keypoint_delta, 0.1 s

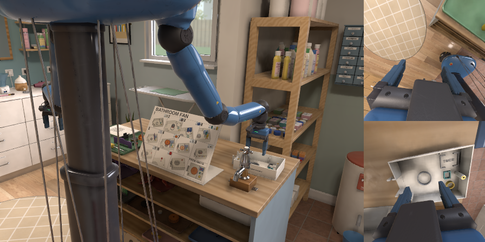R 381 549 1272, 0 100 0, 84 0 -55, 72. L -716 518 1488, 0 100 0, 95 0 -32, 94. Base. Camera 639, 1 30 95, 100 -2 0

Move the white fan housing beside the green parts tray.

R500504499 L500500500 B500500500
